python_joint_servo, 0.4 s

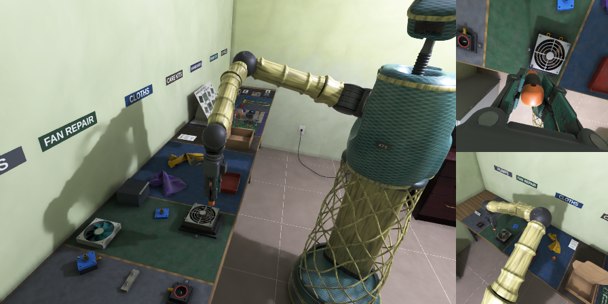R joints 116 54 47 95 -76 -68 -85, 775 -412 238, 1 0 -100, -88 -47 -1, 31. Torso joints 819. Base. Camera 1353 160 858, -66 -58 -48, -68 73 6
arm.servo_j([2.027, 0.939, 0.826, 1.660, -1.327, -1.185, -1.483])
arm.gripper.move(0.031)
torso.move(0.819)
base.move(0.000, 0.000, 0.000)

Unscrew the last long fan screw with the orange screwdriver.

arm.servo_j([2.074, 0.905, 0.747, 1.657, -1.286, -1.144, -0.650])
arm.gripper.move(0.000)
